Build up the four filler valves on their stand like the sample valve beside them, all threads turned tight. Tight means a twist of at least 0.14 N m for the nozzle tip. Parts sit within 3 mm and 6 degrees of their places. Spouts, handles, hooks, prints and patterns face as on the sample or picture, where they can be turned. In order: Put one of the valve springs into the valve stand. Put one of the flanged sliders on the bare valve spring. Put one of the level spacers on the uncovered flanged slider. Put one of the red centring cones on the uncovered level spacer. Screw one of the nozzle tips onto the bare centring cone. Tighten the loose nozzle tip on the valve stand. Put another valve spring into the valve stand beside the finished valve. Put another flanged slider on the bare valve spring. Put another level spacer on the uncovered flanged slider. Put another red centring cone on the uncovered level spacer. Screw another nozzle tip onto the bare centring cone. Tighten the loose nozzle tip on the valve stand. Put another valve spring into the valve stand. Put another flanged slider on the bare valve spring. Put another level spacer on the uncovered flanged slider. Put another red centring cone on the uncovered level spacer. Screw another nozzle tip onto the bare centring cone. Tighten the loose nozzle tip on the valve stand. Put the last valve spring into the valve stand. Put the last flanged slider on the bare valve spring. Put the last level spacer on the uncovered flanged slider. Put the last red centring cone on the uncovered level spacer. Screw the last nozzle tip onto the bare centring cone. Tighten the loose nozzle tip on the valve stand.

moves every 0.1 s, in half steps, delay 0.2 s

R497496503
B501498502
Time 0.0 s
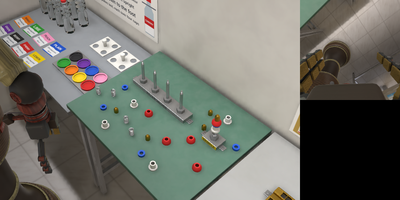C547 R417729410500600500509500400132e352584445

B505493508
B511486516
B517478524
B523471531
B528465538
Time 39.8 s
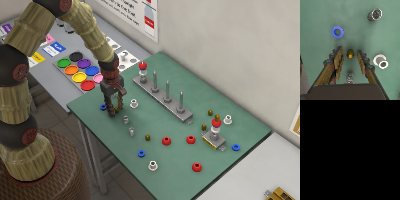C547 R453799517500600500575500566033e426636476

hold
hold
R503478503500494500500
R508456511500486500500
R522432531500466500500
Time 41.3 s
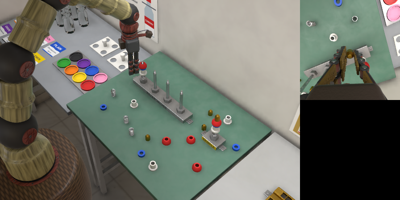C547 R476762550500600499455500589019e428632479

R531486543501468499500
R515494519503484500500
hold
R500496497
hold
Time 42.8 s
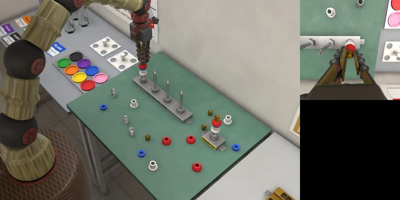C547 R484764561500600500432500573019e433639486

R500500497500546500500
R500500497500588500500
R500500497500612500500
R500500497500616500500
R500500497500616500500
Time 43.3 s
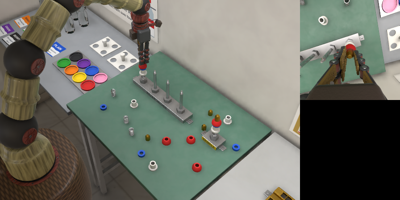C547 R484764561500600500477500597019e433639486

R500500497500616500500
R500500494501618501500
R500500494501618501500
R500500494500616500500
R499500496500616500500
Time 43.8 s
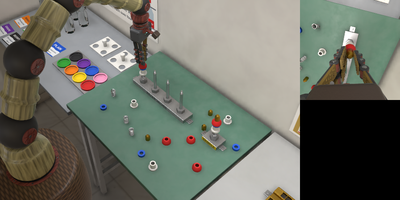C547 R484764560500600500573500568019e433639486

R499500496501618501500
R499500496501618501500
R499500496501616501500
R497500494501616501500
R497500494501616501500
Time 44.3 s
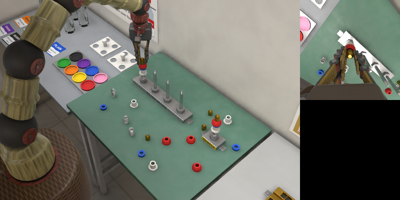C547 R484764560500600500596500471019e433639486

R497500494501616501500
R497500497501618501500
R497500497501618501500
R497500497501616501500
R497500497501616501500
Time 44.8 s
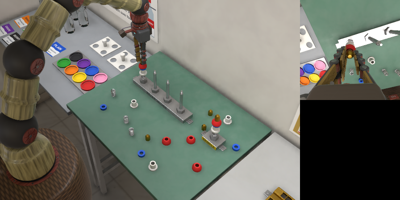C547 R484764560501600500523500403019e433639486

R497500497501618501500
R497500497501618501500
R497500497503616500500
R497500497503616500500
R499500499501616501500
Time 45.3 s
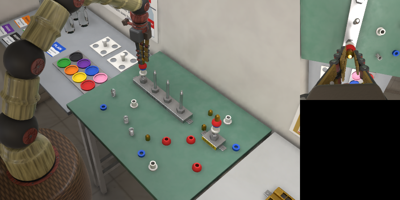C547 R484764561500600500428500431019e433639486

R499500499501616501500
R499500499503618500500
R499500499501610501510
R499500499501570501509
R499500499500528500500
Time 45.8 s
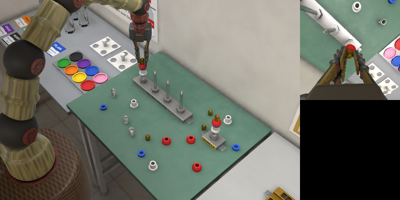C547 R484764561500600500404500526019e433640486

Re507500510
hold
hold
R500494494501492501500
R499494493500454500500
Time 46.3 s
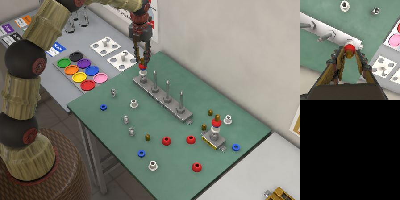C547 R484765561500600500407500538029e433639487

R499494493500412500500
R499496496501390499500
R500496497500386500500
R500496497500384500500
R500496497500384500500
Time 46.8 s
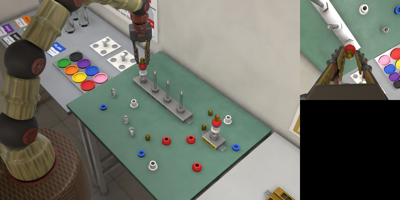C547 R483765560500600500406500466028e433639486

R500496494500384500500
R500496494500384500500
R500496497500386500500
R500496497500386500500
R500496497500384500500
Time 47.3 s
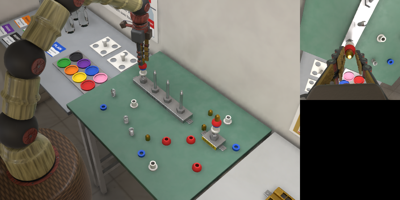C547 R484764560500600500482500402028e433639486

R500496497501384499500
R500496497501386499500
R499496496500386500500
R500496497499384499500
R500498497499384499500
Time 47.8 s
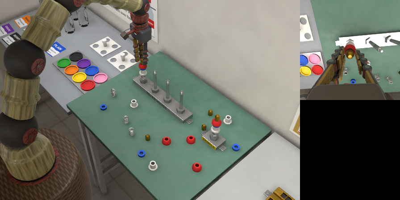C547 R484764560500600500576500435028e433639486

R500498497500384500500
R500496497500386500500
R500494497500386500500
R500494497500384500500
R500496497501384499500
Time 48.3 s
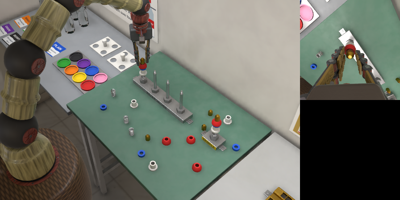C547 R484764560500600500594500533028e433639486

R500496497501386499500
R499496496500386500500
R499496499500384500500
R499498499500384500500
R500496497500384500472
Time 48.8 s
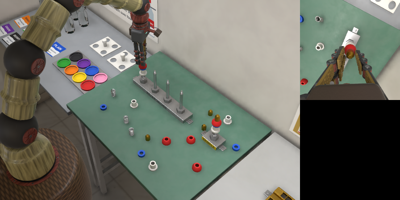C547 R484764560500600500529500596028e433639486

R499496496501386499500
R500496497501392499500
R499496496500430500500
hold
hold
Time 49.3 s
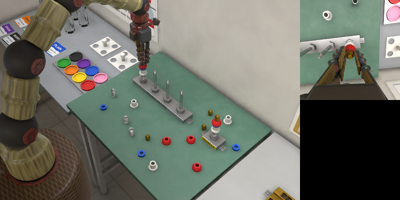C547 R484764560500600500433500574020e433639486

hold
hold
hold
R500496497500546500500
R500496497500592500500
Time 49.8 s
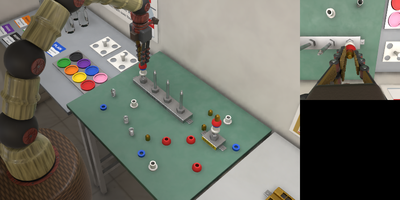C547 R484764560500600500432500574019e433639486

R500496497500614500500
R500496497500614500500
R500496497500614500500
R501496496500616500500
R501496496500616500500
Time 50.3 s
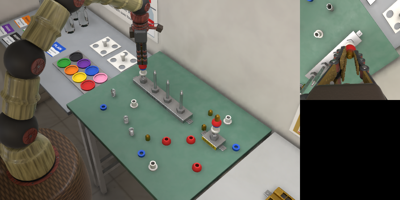C547 R484764561500600500519500598019e433639486

R501496496500616500500
R500496494500616500500
R500496494500616500500
R500496494500614500500
R499496496500614500500
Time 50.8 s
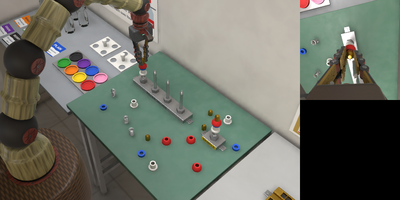C547 R484764561500600500595500532019e433639486

R499496496500616500500
R499496496501616501500
R499496496501616501500
R497496494500614500500
R497496494500614500500
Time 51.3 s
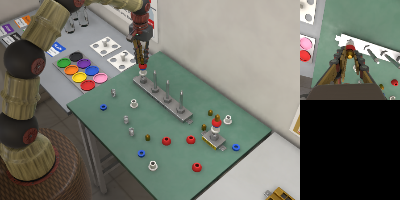C547 R484765560500600500575500434019e433639486

R497496494501616501500
R497496497501616501500
R497496497501616501500
R497496497501616501500
R497496497500616500500
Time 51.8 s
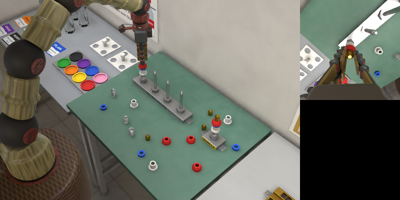C547 R484765560500600500481500402019e433639486

R497496497500614500500
R497496497503614500500
R499496499503616500500
R499496499501616501500
R499496499500616500500
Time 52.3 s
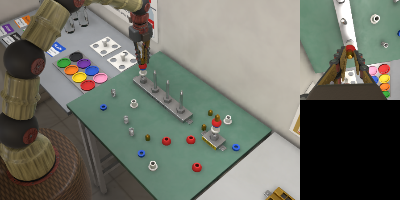C547 R484765560500600500406500467019e433639486

R499496499500608500510
R499496499500568500509
R499496499501526499500
Re508502514
R499496499500500500500
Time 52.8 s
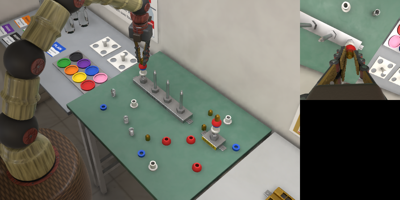C547 R484765560500600500407500538019e433639486

hold
R501496496500492500500
R501494496500454500500
R499496496500412500500
R499496496500388500500
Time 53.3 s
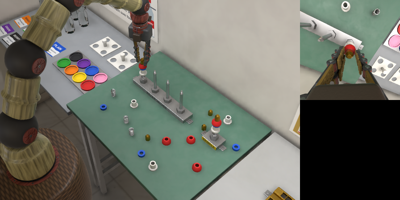C547 R484765561500600500406500533028e433639486

R499496496500384500500
R500496497500384500500
R500498497500386500500
R501496496500386500500
R500496494500384500500
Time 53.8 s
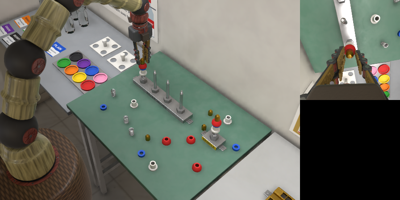C547 R483765561500600500428500431028e433639486

R499496496500384500500
R499498496500386500500
R500496497500386500500
R501496496500384500500
R500496497500384500500
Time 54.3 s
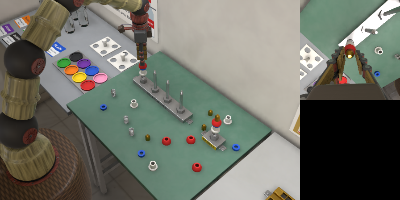C547 R484765560500600500523500403028e433639486

R500498497500384500500
R500496497500386500500
R500496497500386500500
R500496497501384499500
R500496497501384499500
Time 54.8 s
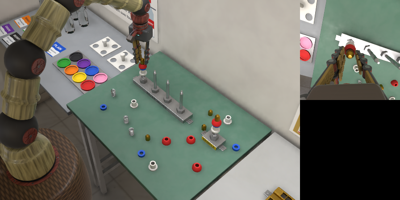C547 R484765560499600500596501471028e433639486

R500496497499386499500
R500496497499386499500
R500498497500384500500
R500496497500384500500
R500496497500384500500
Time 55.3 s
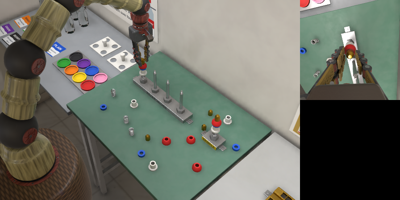C547 R484765560500600500573500569028e433639486

R499496499501386499500
R499496499501386499500
R499496496500384500472
R499496496500384500500
R500496497500392500500
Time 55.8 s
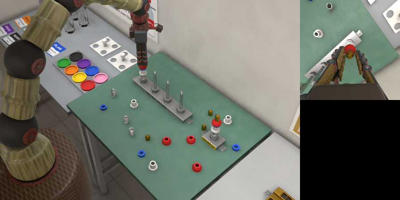C547 R484765561500600500477500597028e433639486

R500496497500432500500
R500496497500474500500
hold
hold
hold
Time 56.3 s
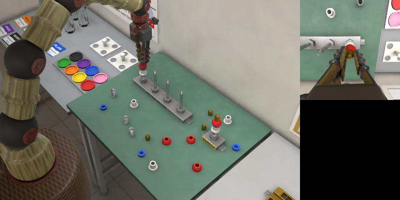C547 R484765561500600500432500573020e433639486

hold
R500496497500546500500
R500496497500592500500
R500496497500614500500
R500496497500616500500
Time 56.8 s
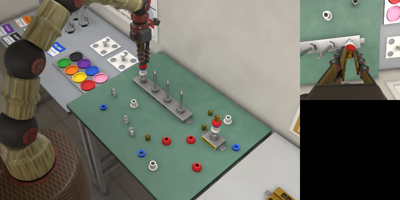C547 R484765561500600500459500591019e433639486

R500496497500616500500
R500496497500614500500
R499496496500614500500
R499496496500616500500
R499496496500616500500
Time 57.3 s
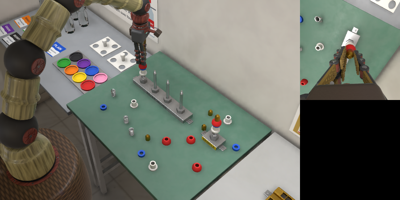C547 R484765561500600500558500582019e433639486

R499496496500616500500
R499496496500616500500
R499496496501614501500
R499496496501614501500
R499496496500616500500
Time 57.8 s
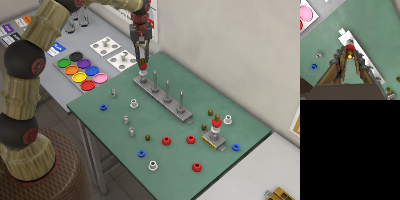C547 R484765560500600500600500491019e433639486

R499496496500616500500
R499496496501616501500
R499496496501616501500
R497496497501616501500
R497496497501614501500
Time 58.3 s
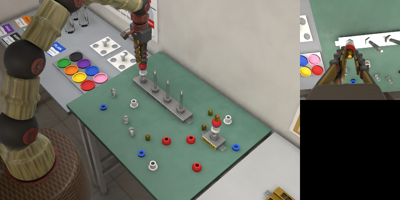C547 R484765560500600500542500409019e433639486

R497496497503614500500
R497496497503616500500
R499496499503616500500
R499496499501616501500
R499496499503616500500
